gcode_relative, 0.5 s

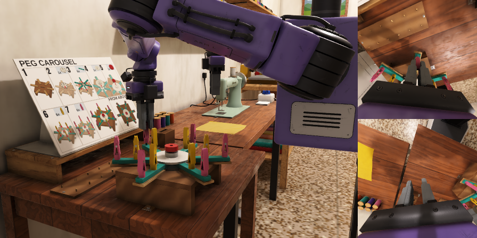R 380 -261 216, 0 0 -100, -45 89 0, 24. L 493 40 150, -1 1 -100, -56 -83 0, 11. Base. Camera 69 793 346, 38 -90 -21, -92 -39 -1

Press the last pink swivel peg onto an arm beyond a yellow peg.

T2 G91 G1 X0.1 Y0.6 Z-11.2 A0.0 B-0.1 C0.0 S0.0
